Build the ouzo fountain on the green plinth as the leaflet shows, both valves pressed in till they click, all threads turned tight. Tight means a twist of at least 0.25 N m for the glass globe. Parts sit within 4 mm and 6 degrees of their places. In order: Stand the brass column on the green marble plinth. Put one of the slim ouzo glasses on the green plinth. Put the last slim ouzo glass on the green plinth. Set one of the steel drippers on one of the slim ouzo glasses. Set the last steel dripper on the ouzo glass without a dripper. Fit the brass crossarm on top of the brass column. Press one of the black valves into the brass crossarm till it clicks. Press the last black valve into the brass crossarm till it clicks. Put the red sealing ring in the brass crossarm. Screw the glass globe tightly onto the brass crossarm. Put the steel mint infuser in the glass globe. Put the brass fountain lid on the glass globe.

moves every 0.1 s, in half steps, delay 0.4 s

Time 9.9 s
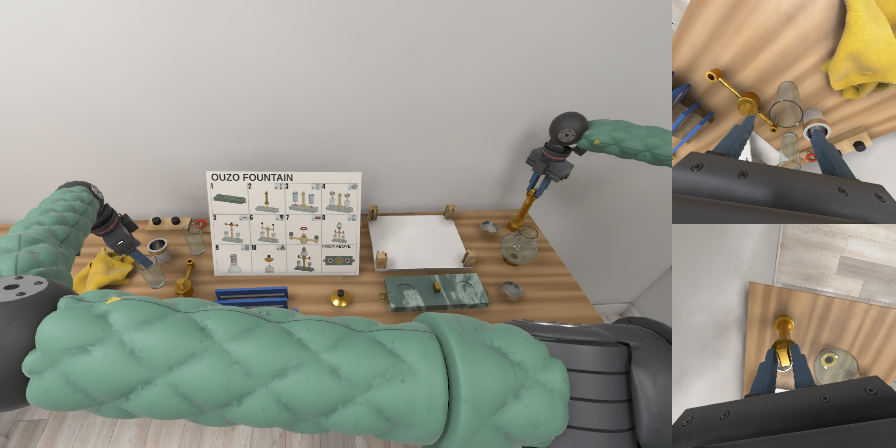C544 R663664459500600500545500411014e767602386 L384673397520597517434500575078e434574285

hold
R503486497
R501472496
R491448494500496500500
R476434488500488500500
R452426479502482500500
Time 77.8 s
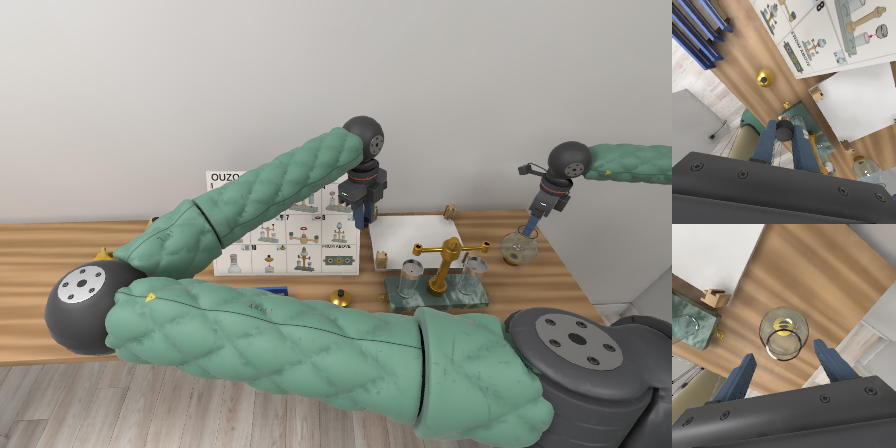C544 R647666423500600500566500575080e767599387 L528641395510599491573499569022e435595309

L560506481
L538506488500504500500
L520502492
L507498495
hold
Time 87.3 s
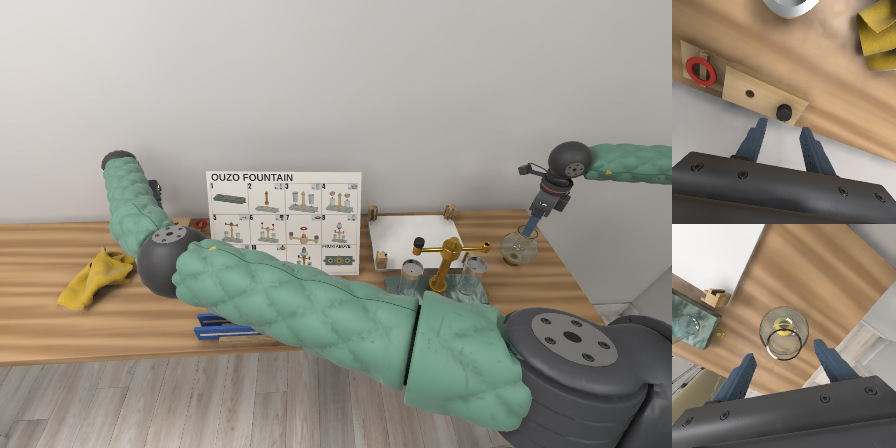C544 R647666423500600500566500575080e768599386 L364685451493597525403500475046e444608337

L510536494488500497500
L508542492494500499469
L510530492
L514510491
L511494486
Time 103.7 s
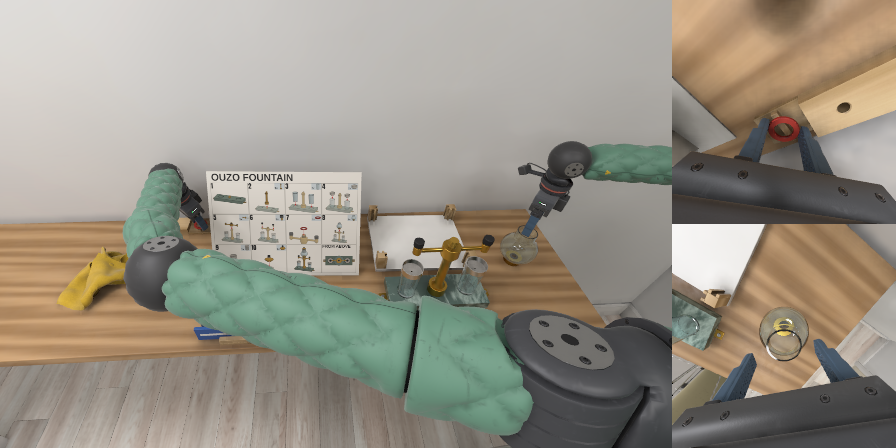C544 R647666423500600500566500575080e768599386 L399699453515597517424500565041e442608331

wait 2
L502482498e509498525
L502466498
L503442497
L504424491
L508406481500502500500
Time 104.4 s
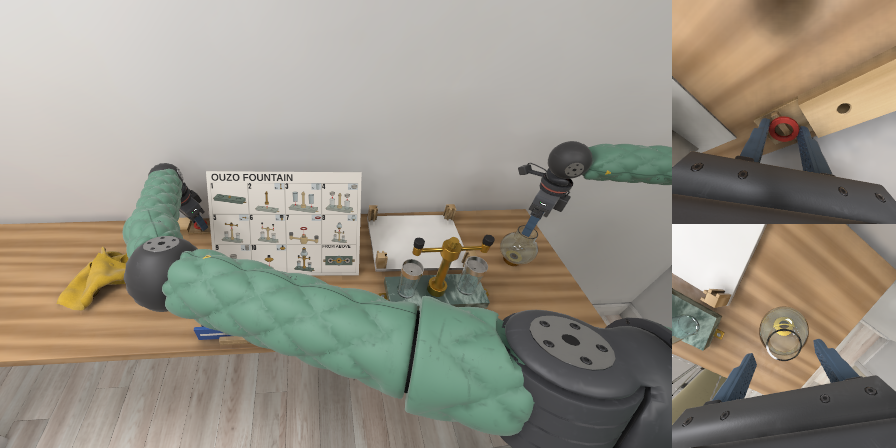C544 R647666423500600500566500575080e768599386 L399699452515597517424500565040e442608331

L511394470500506500500
L517392455500512500500
L521400443500518500500
L526410430500522500500
L533420419500526500500
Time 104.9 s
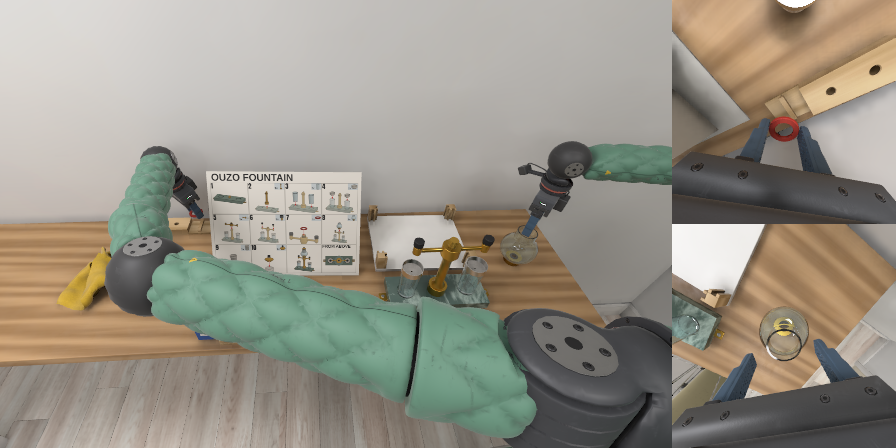C544 R647666423500600500566500575080e768599386 L400682450515597517425500566040e439603326

L539434410500528498500
L546442406500528498500
L551450401498530500500e491492422
L557456402498532500500e495496425
L563464406498534498500e498502428
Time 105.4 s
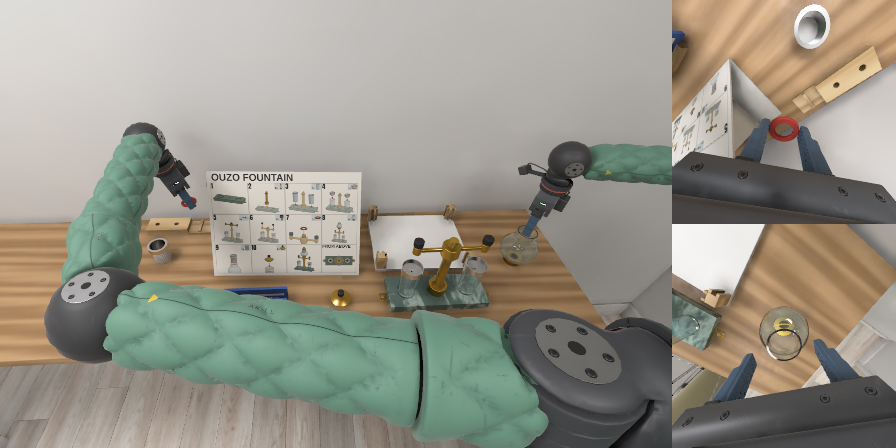C544 R647666423500600500566500575080e768599386 L406659434517597515438499578040e434597306

L568470407500534498500
L578476411498534498500
L582478418498534498500
L593480427498538498500
L601482435500538498500
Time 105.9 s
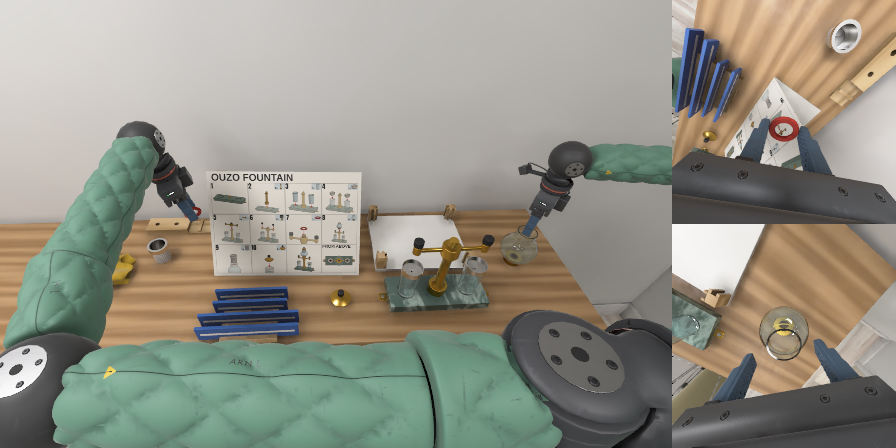C544 R647666423500600500566500575080e768599386 L420648409520597509462499592040e433594281

L608484451500538498500e502504480
L611484464498538500500e500506500
L616484477498538500500e497504514
L618488486498538498500e495504532
L619488492500540498500
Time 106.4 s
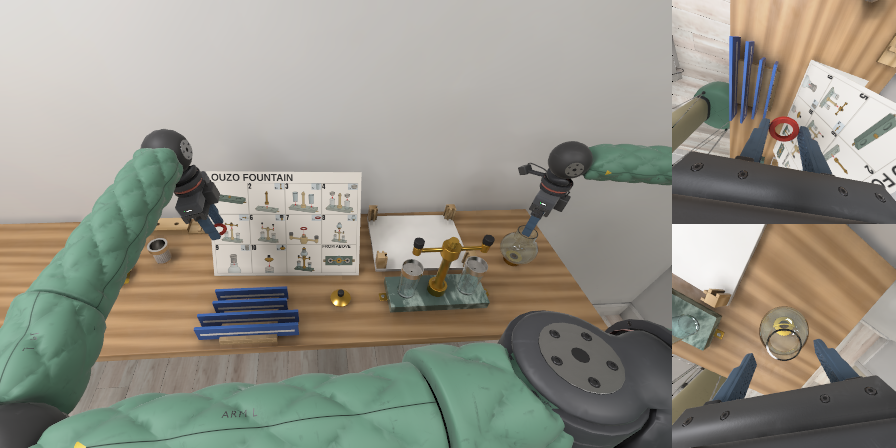C544 R647666423500600500566500575080e768600386 L442643390522597503492499600040e435592263

L619486499500540498500
L618488502498538498500
L619488509498538498500
L616490512500538500500
L614490514500536500500
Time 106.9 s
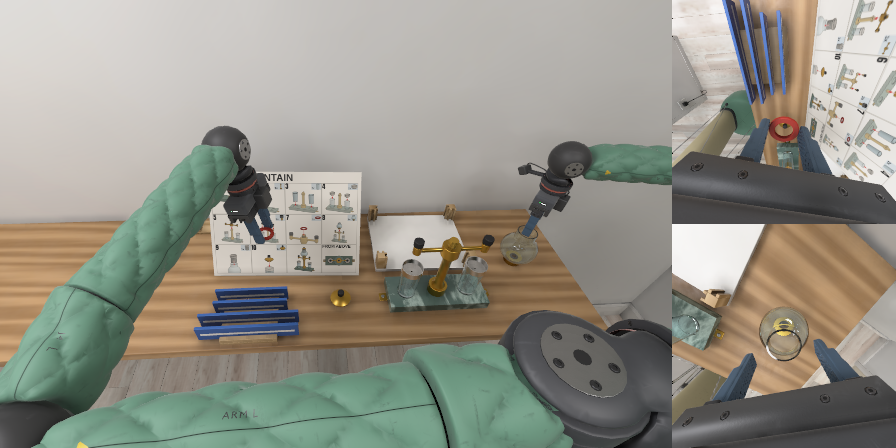C544 R647666423500600500566500575080e767600387 L471640386522598495526499597040e434594264

L612490513500534498500
L614490514500534498500
L616490512500536500500
L614492512500534500500
L617494510500532498500
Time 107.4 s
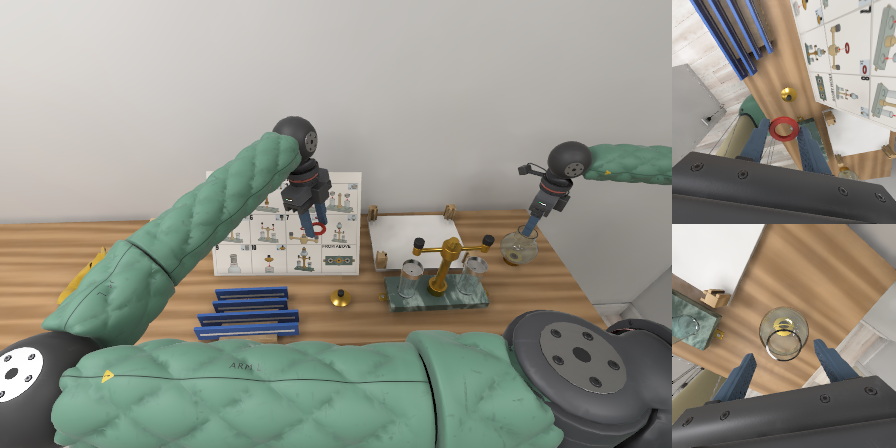C544 R647666423500600500566500575080e767600387 L500639389519597487556500583040e433593281

Re492504506 L615494508500530498500e523504622
L614494503500530500500e530502622
L617492500500530500500e537500625
L616498496500526500500e540504622
L615500491500524498500e548504622
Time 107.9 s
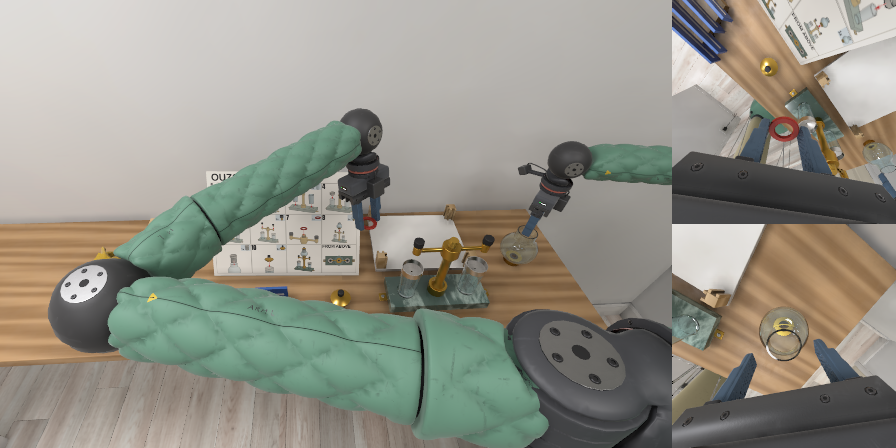C544 R647666423500600500566500575080e767599387 L530637393515597482578500562040e435595308

L613502489500524498500e552506621
L608506486500520500500e558508614
L596514483500514500500e555510599
L577518485e548510577
L550522489
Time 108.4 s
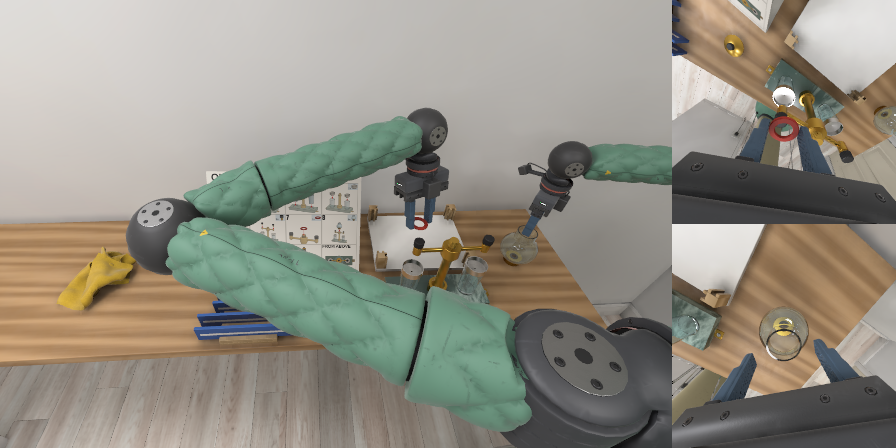C544 R647666423500600500566500575080e767599387 L559637393510597479591500541040e444595339

L527522492
L510512494
hold
L502498498
hold
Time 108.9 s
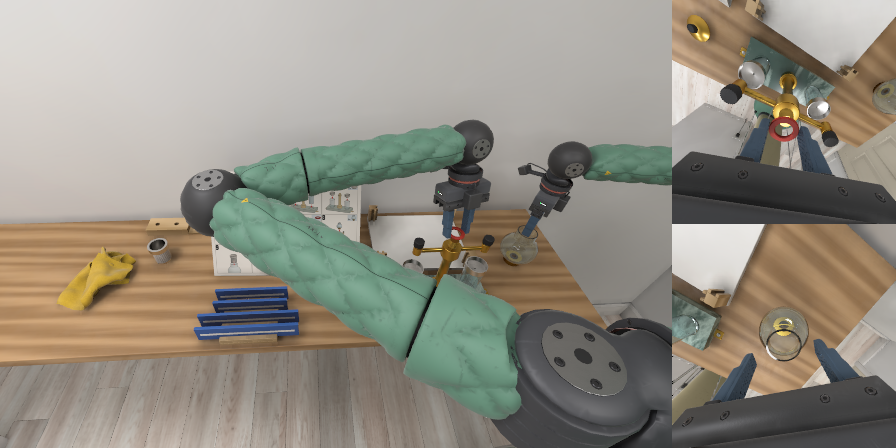C544 R647666423500600500566500575080e767600387 L579642390508597478594500533040e456597360

hold
L502496498
L502498498
L500502498
L500510500
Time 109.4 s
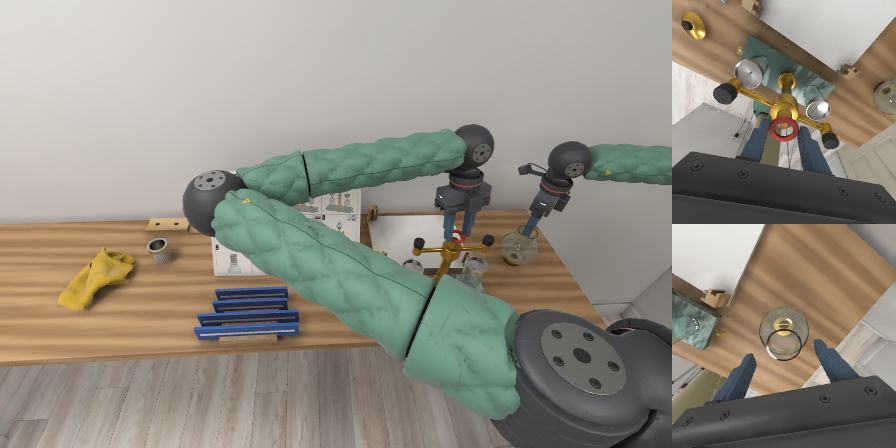C544 R647666423500600500566500575080e767600387 L580644390508597478594500533040e456598361

L500516498
L502520498
L503522497
L502520498
L502514498
L502506498
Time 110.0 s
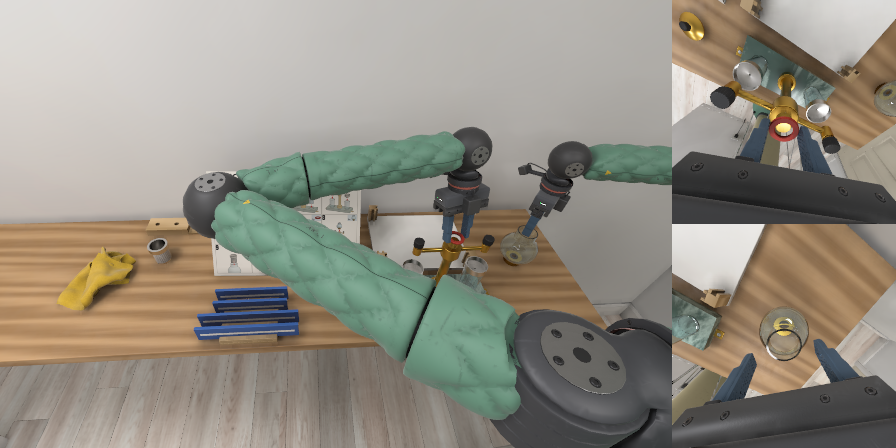C544 R647666423500600500566500575080e767600387 L579646390508597478594500533040e456599361

hold
hold
hold
hold
R502512498 L503498497500500500513
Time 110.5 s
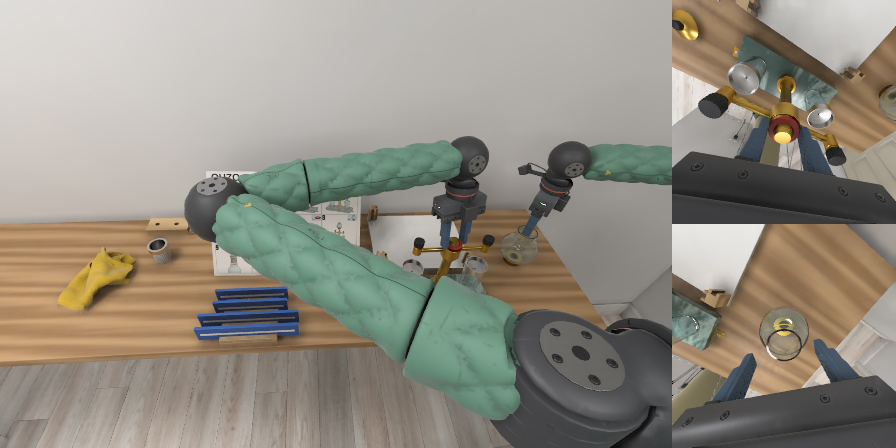C544 R647666423500600500566500575080e767600387 L579651390508597478594500533041e456601361

R503528497
R503544497
R502548498502500500470 L502498498
R500536498
R501514496
hold
R503498497500500500493
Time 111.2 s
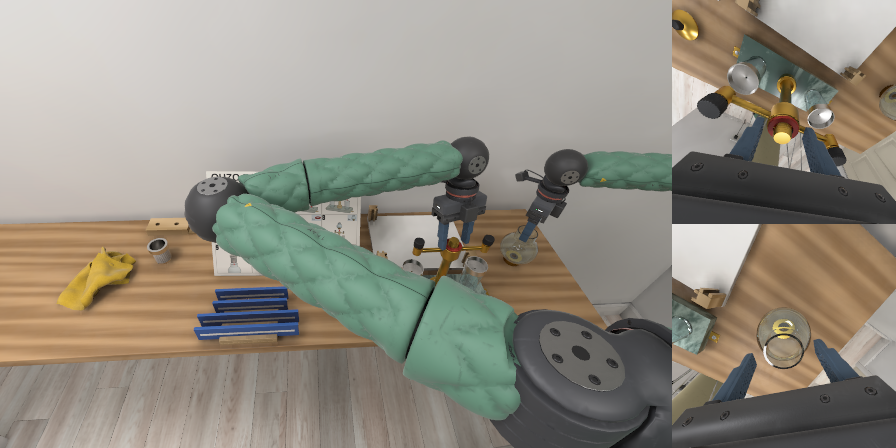C544 R647673423500600500566500575080e767603387 L580651390508597478594500533054e456601361

hold
R502498498
R502498498500500500504
hold
hold
hold
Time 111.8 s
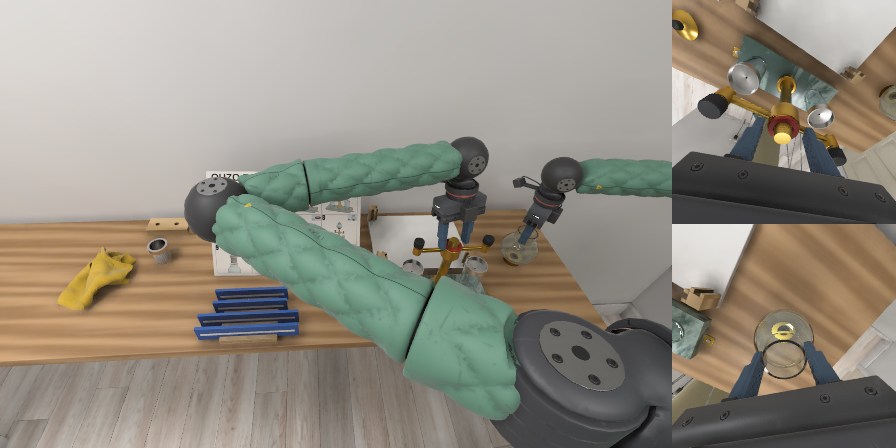C544 R647676423500600500566500575055e767605387 L579651390508597478594500533054e456601361

hold
L501498496
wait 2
L502498498
hold
R502496498 L502496498
R502486498e493494505 L500484498
R500472498e495482505 L498470498502500500524
R498450498500498500500 L486454497
R495432495500494500500 L470446497500498500500
R484414496500490500500 L442448501500496500500
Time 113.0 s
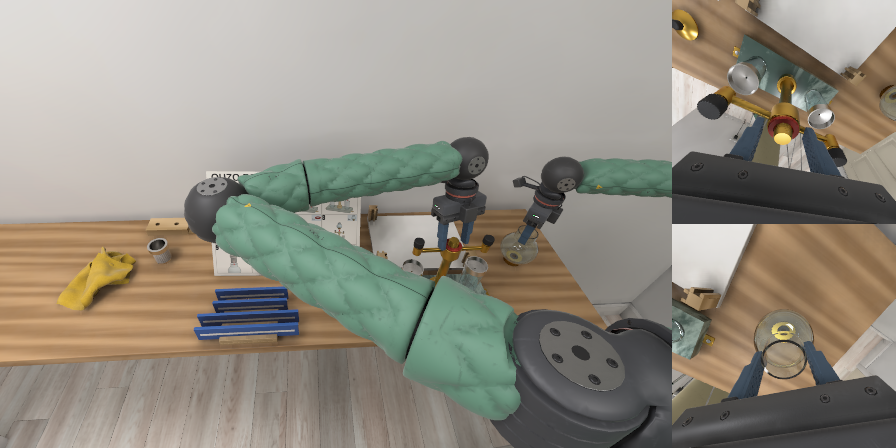C544 R647676423500600500566500575055e767605387 L579650390508597478594500533054e456601361

R472404498500486500500 L417456504500494500500
R454406496500484500500 L400470506500494500500e452490413
R440412494500482500500 L394482506498494502500e455494410
R428422492502482500500 L392492506498494502500e461498411
R421428488502482502500 L390496506500492502500
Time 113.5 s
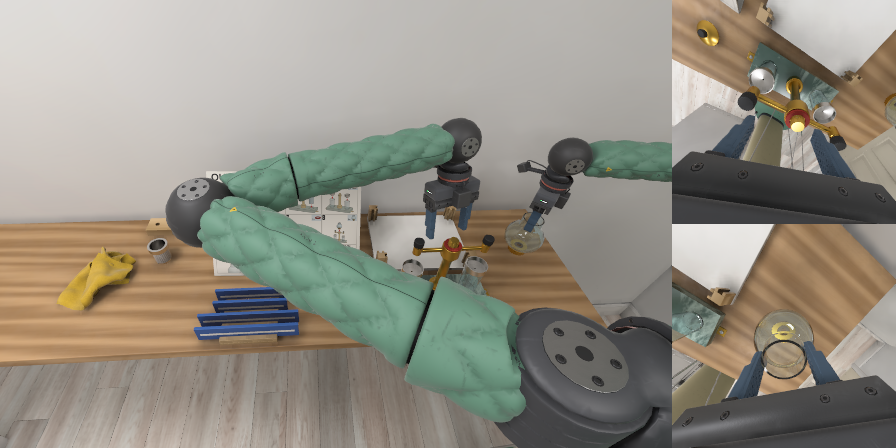C544 R645661423500600500562500579055e766598388 L570640390508597479594499535078e452597354

R418434483500480502500 L392498504500492500500
R417434479500478500500 L392498504500492500500
R416436473500478500500 L390500506500492500500
R419438469500480500500e420468529 L392502504500492502500
R418440463502480502500e414466526 L390504504500490502500
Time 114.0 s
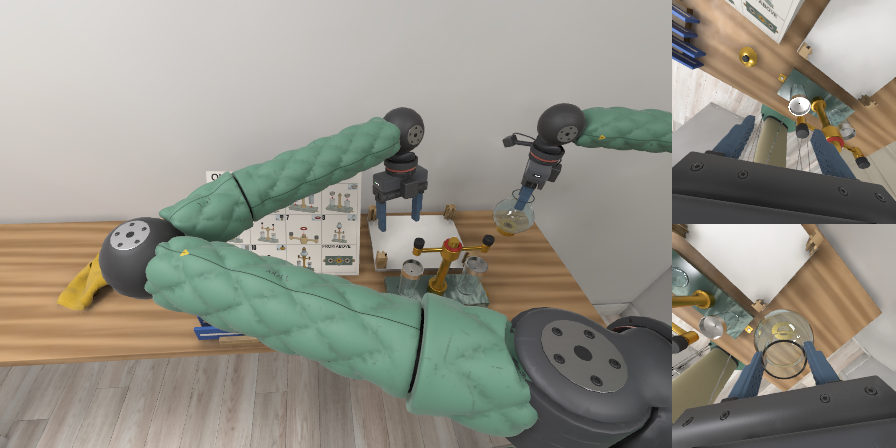C544 R627640421500600501548500587055e753587395 L542637392510597479591500541078e440595328

R420442457502480500500 L392504504500490502500
R419446449500480500500 L390504506502490500500
R425454444500480500500 L394506505500492500500
R426462436500482502500 L392506504500492502500
R434472432500484502500 L394508507500490502500e496504470
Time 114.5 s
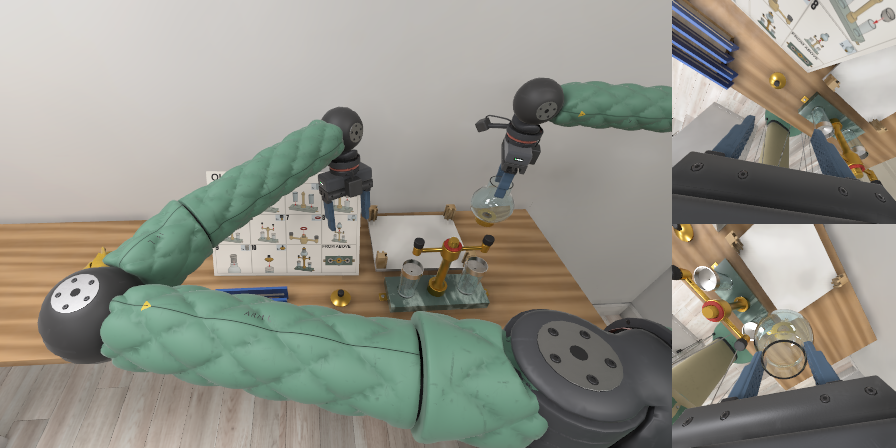C544 R602624412500600501529499596055e728576404 L510638394512597479587500549078e434595300

R444482432500488500500 L392510506500490502500e496504472
R456492441500490500500 L391510508500490500500e497506479
R471500456 L393510509502490500500
R484508470500496502500 L395514509502490502500
L395516511500492502500
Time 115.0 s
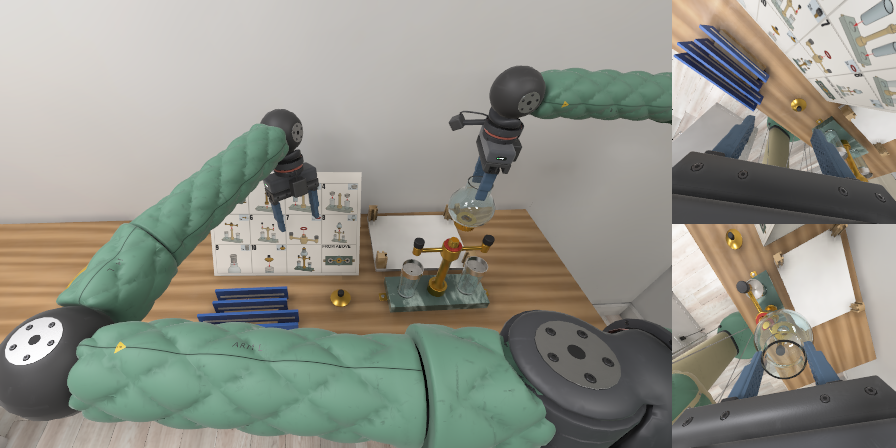C544 R585616398500600500515500599055e713571407 L484641396514597479583500555078e433594289

L396518513500492500500
R502496498 L394522515500490500500
L392526514500490502500
L396528515500492502500
L398530518500492502500
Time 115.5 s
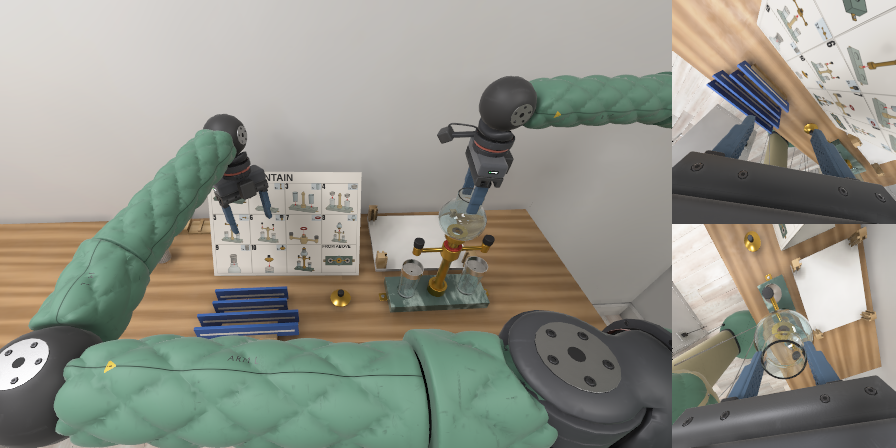C544 R579617390499600500511500599055e704571408 L456645399516597480578500562078e433594283

L401532520502492500500
L402536525502492500500
L404540523500492502500
L404542527500492502500
L407544528502492502500
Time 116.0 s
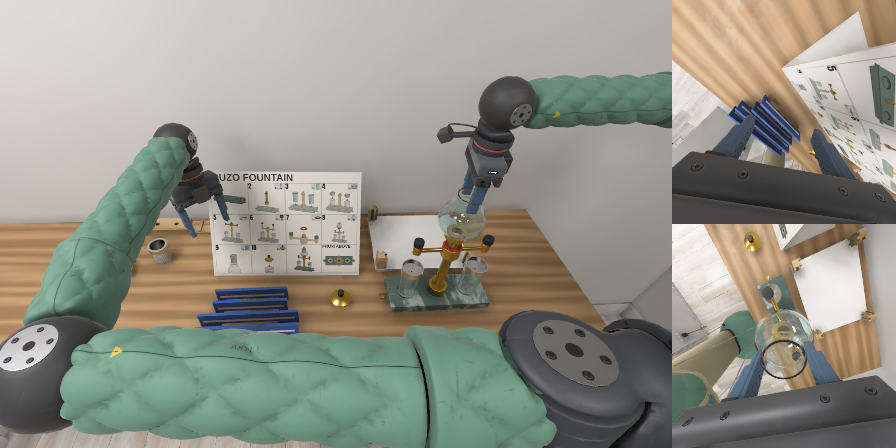C544 R579617390499600500511500599055e704571408 L428654404518597481573500569078e433594286

L407548530502494502500
L409550529500494502500
L415550530500494500500e519524605
L426548528e525524604
L441540525e526524602
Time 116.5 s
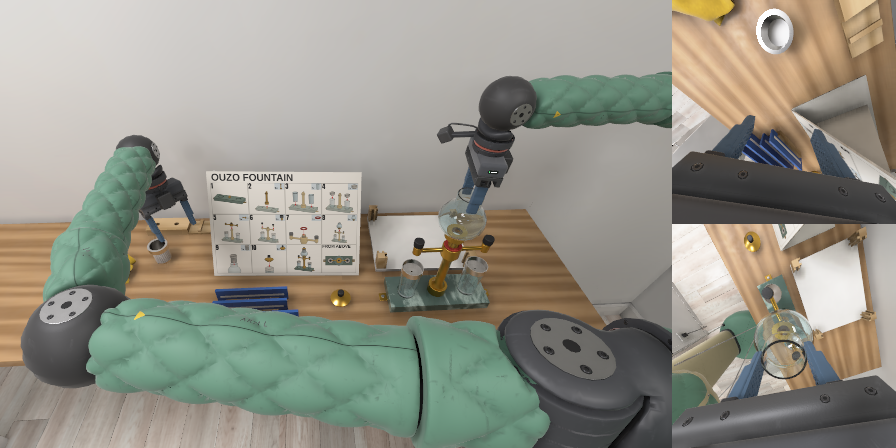C544 R579617390499600500511500599055e704571408 L402665410520596482568500574078e434596299

L462530516
L477520511
L491508504502500502500
hold
hold
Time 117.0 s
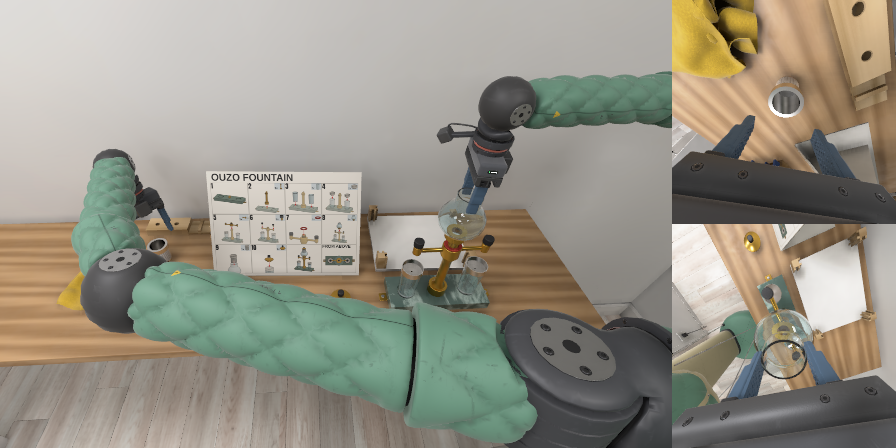C544 R579617390499600500511500599055e704571408 L382678417521596483565500576078e437600318

hold
R502496498
L504496499
L504496499
L504494499
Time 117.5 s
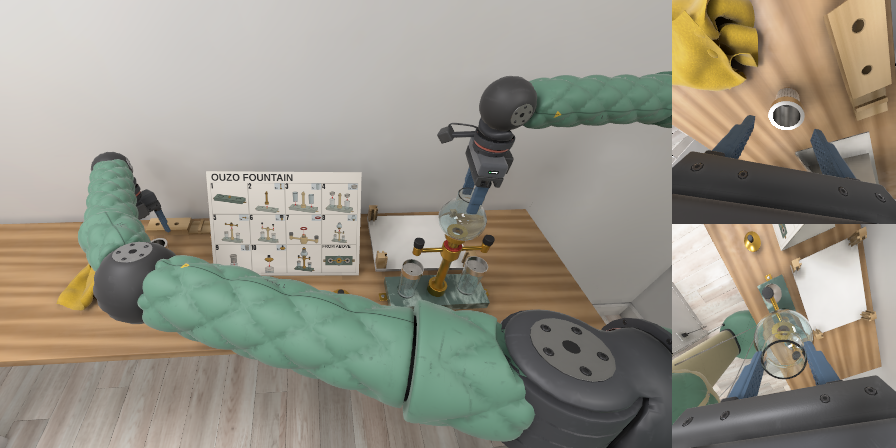C544 R579617390499600500511500599055e704571408 L380680418520597483565500576078e438602322

L504494499
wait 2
R505500497
R505506497500500498500
R505512497
R503512497
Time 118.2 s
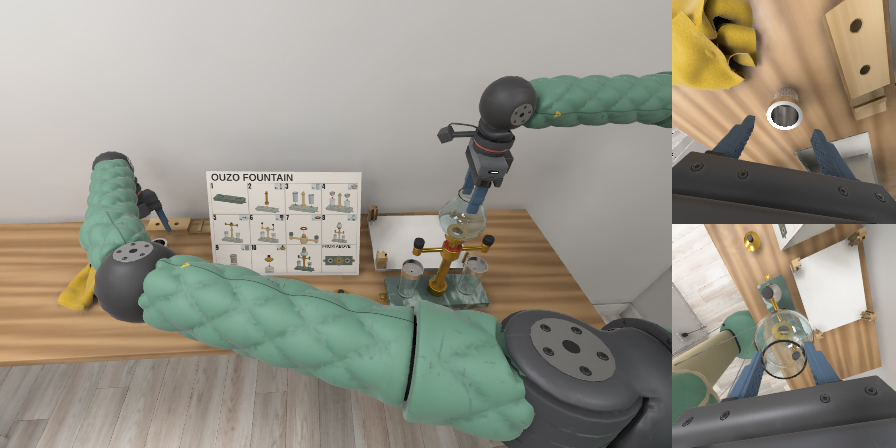C544 R579617390499600500511500599055e704571408 L380681419520597483565500576078e438602323

R502510498
R502506498
R503502497
hold
hold
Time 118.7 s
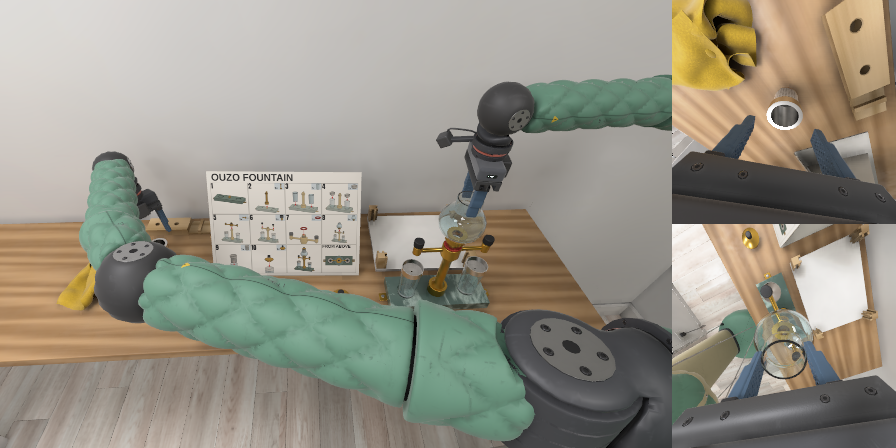C544 R579620390500600500511500599055e704572408 L380681419520597483565500576078e438602323

hold
R502498498500530500500e490492500
R502498498500562500500
R503498497502590500500
R503498497502600500500
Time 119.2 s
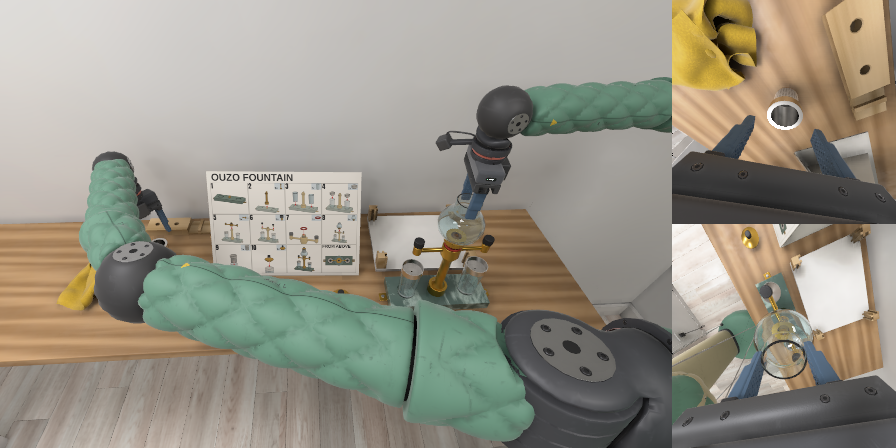C544 R579621390500600500511500599055e704573409 L380681419520597483565500576078e438602323

R502498498500606500500e489472495
R502498498500608500500
R503498497502608498500
R503498497502608498500e489468493
R502498498500608500500
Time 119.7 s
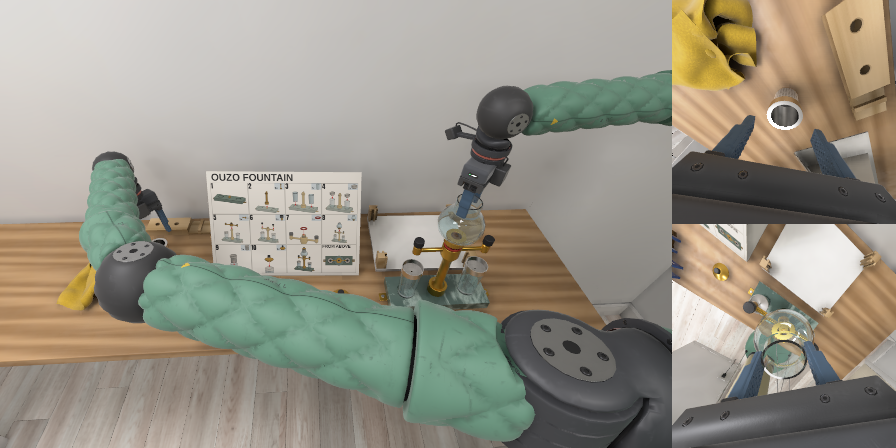C544 R579621390500600500570500572055e705568408 L380681419520597483565500576078e438602323

R502498498500608500500
R503498497500606498500e483466492
R503498497500608498500
R503498497500606498500
R502498498500608498500e482462488
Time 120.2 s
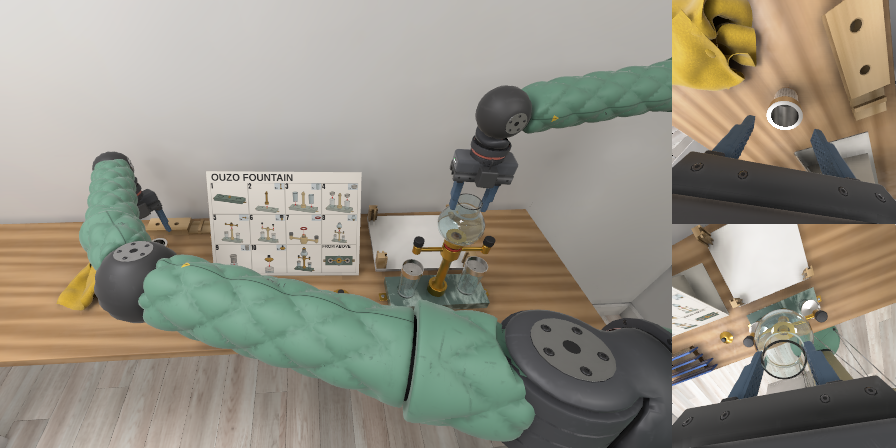C544 R579621390500600499598500482055e705558405 L380681419520597483565500576078e439602323

R502498498500608498500
R503498497500610498500
R503498497500608500500e481460485
R502498498500610500500
R502498498500608500500
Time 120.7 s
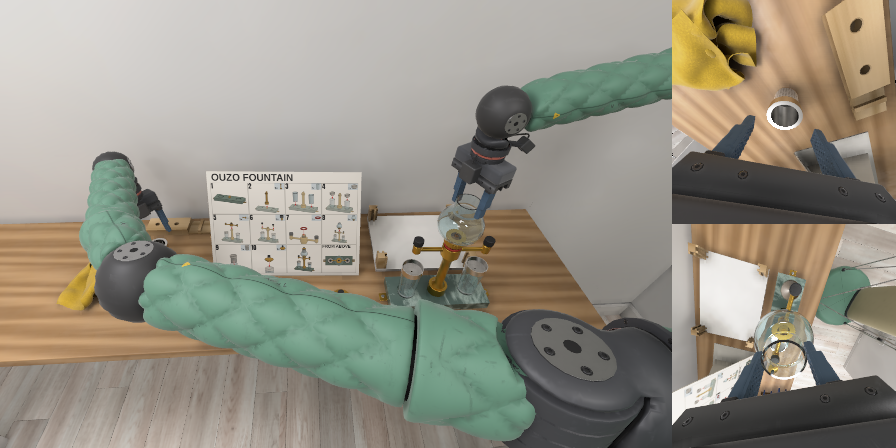C544 R579621390500600499541499409055e704548402 L380681419520597483565500576078e439602323

R503498497500608498500e472454479
R503498497500610498500
R500498498502610498500
R502498498502608498500e466446470
R502498498502608500500
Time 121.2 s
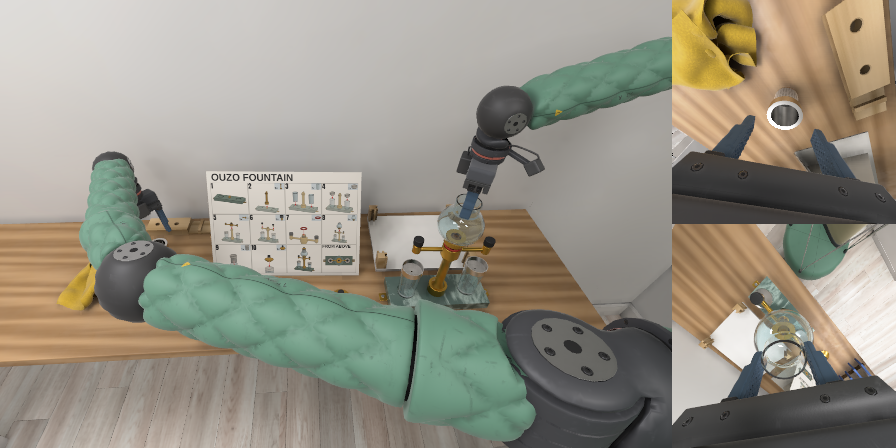C544 R579622390499600499448499415055e703535396 L380681419520597483565500576078e439602323

R502498498502606500500
R502498498500608500500e455446463
R502498498500610500500
R502498498500608498500
R502498498500610498500
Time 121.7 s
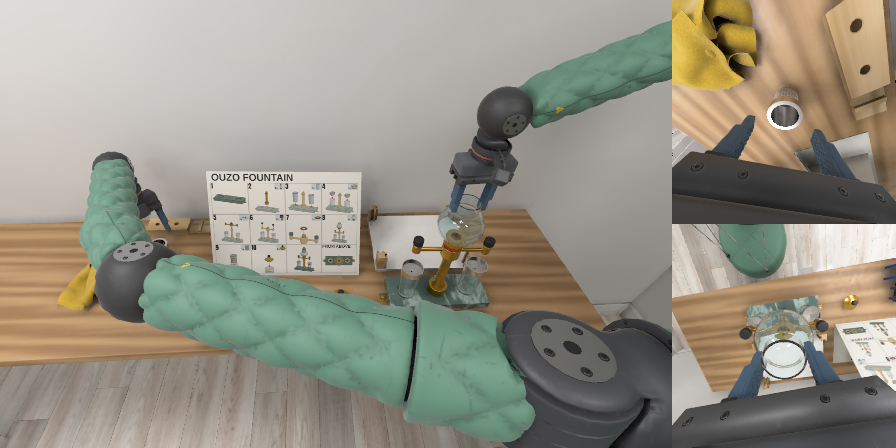C544 R579622390499600500400499496055e698520388 L380681419520597483565500576078e439602323

R502498498500606498500
R504498499502594498500
R504498499502578498500
R504498499502548500500
hold
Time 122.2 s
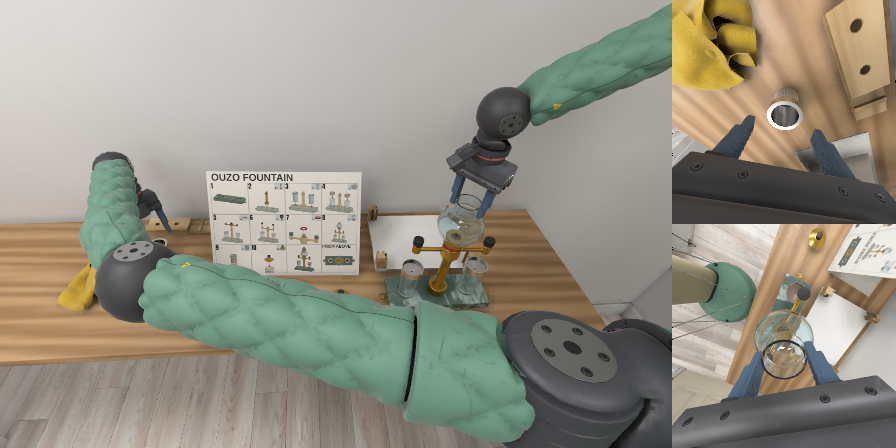C544 R579622390499600500441500580055e689503375 L380681419520597483565500576078e439602323

hold
hold
R503498497500498500512
R501498496502492498500
R501498496502468498500
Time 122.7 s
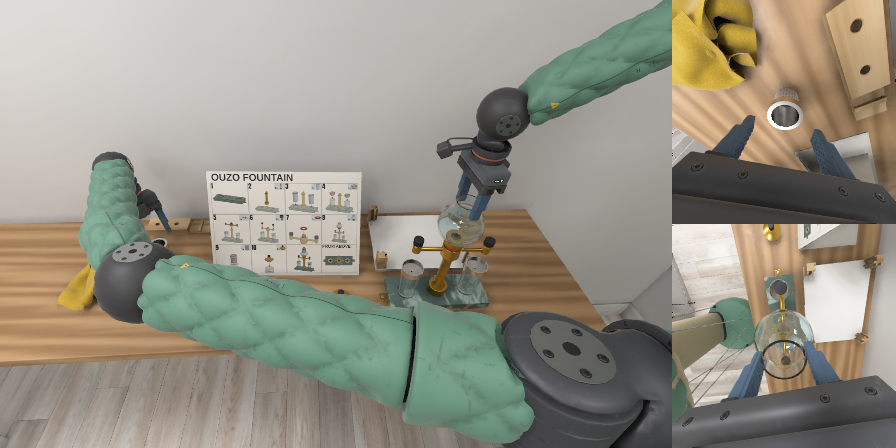C544 R579622390500600500483500599055e682494365 L380681419520597483565500576078e439602323

R501498496500438500500
R502498498500412500500
R504498499500396500500
R503498497500390500500
R501498496500386502500
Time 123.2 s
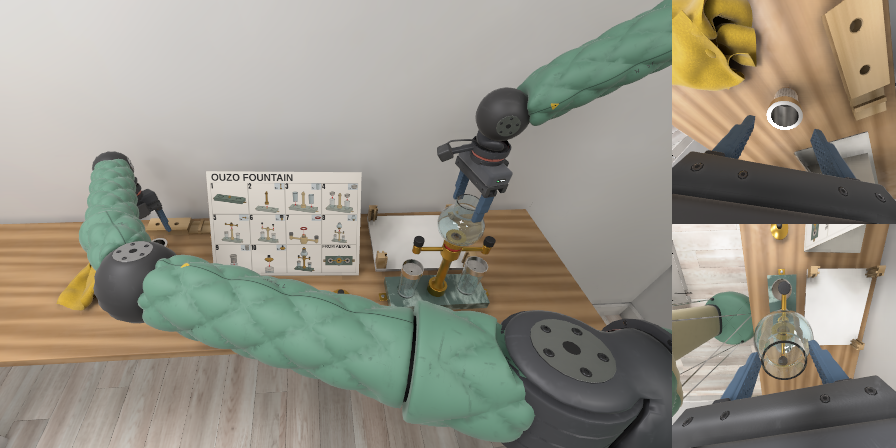C544 R579622390500600501468499595067e683495366 L380681419520597483565500576078e439602323

R501498496500386502500
R501498496500386500500
R501498496500384500500
R503498497500388500500e506570545
R503498497500386500500
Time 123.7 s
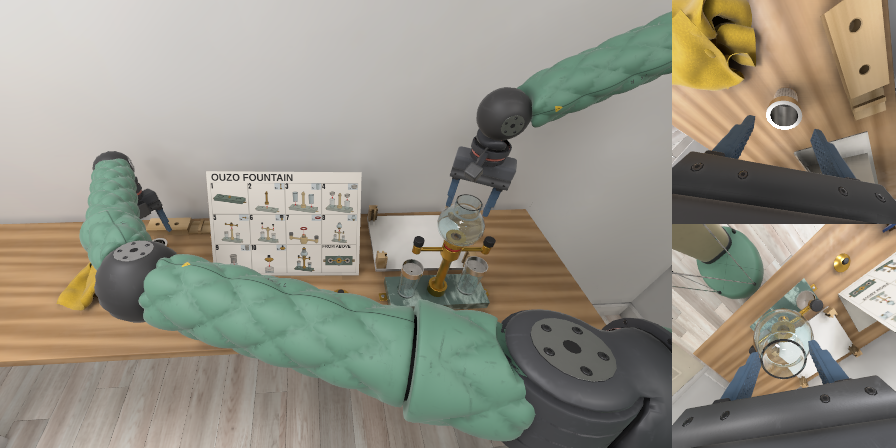C544 R579622390499600500405499530067e694511381 L380681419520597483565500576078e439602323

R503496497500386500500
R503498497500386500500
R502498498500386502500e499564533
R502498498500388502500
R502496498500388500500
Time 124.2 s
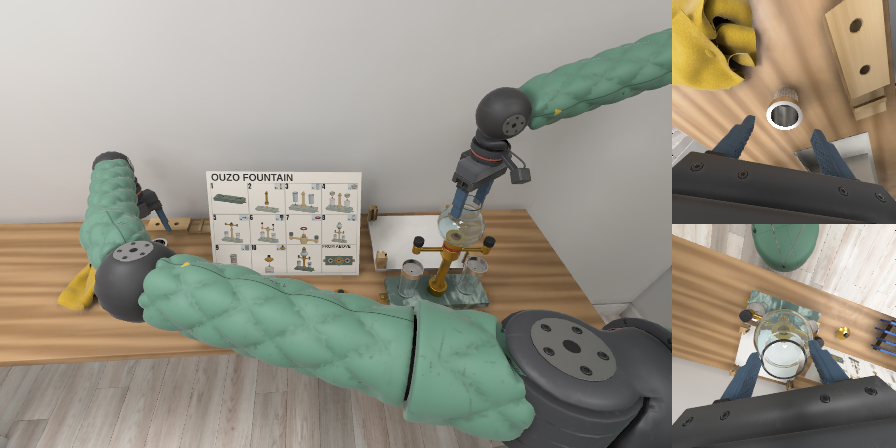C544 R579622390500600499425500434067e700528393 L380681419520597483565500576078e439602323

R503498497500384500500
R501498496500386500500e491556523
R503498497500388500500
R503498497500386500500
R503498497500386500500e490552518
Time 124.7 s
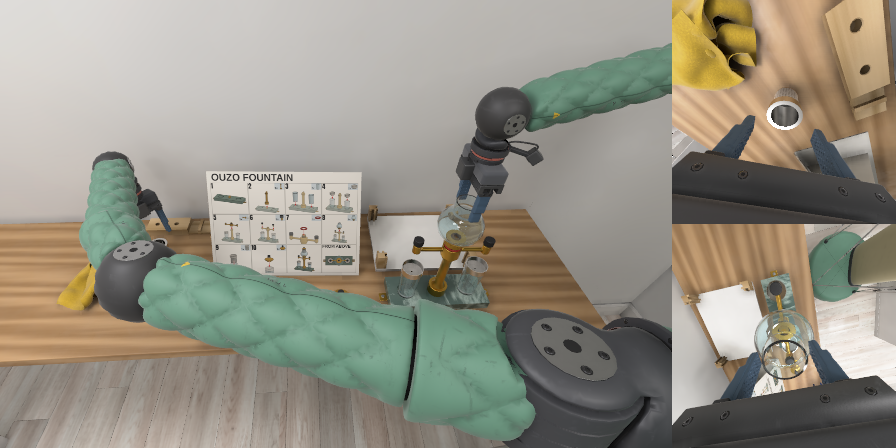C544 R579622390500600499528499404067e704546401 L380681419520597483565500576078e439602323

R502498498500388500500
R500496498500398500500
R500498498500416500483
R503498497500454500500e490516506
R503498497500490500500
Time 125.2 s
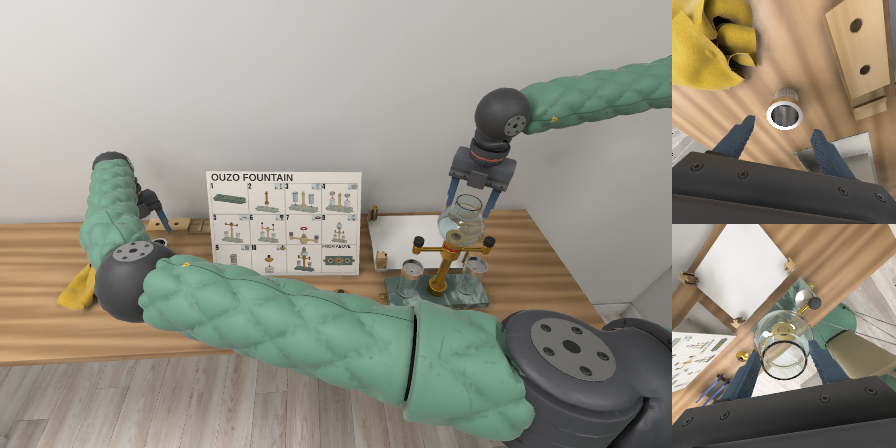C544 R579622390501600500592499462067e704555404 L380681419520597483565500576078e438602323

R503498497500530500500
R503498497500560500500
R503498497500586500494
R503498497500604500500e485470493
R501498496500612500500
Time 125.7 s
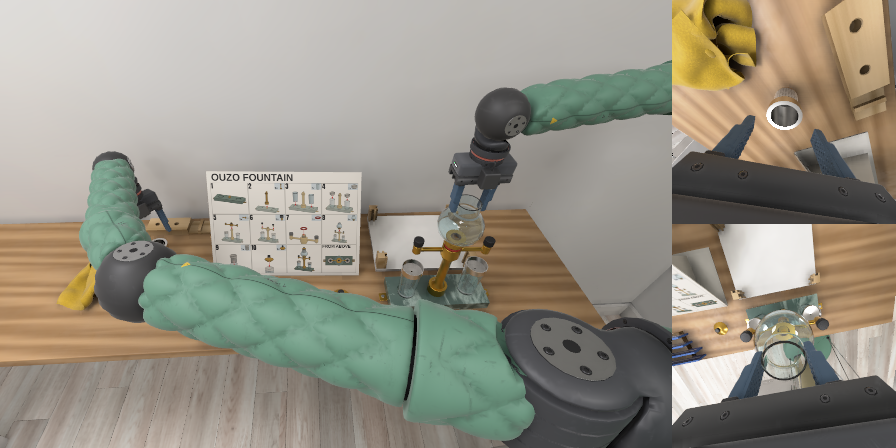C544 R579622390501600500600499506054e705560406 L380681419520597483565500576078e438602323

R501498496500614500500
R502498498500612500500e484462488
R502498498500610500500
R502498498500614498500
R503498497500612498500e479456483
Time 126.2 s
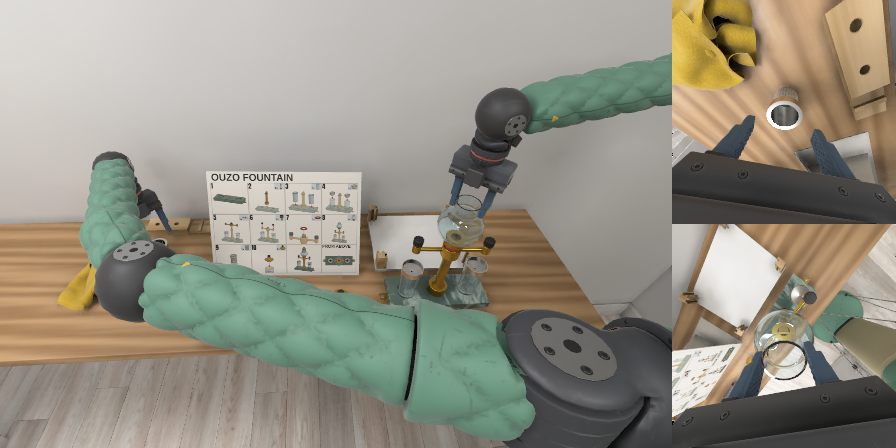C544 R579622390500600499570499429054e704553404 L380681419520597483565500576078e439602323

R502498498500612500500
R502498498500612500500
R500498498500610500500
R500498498502612498500e468448476
R501498496502612498500
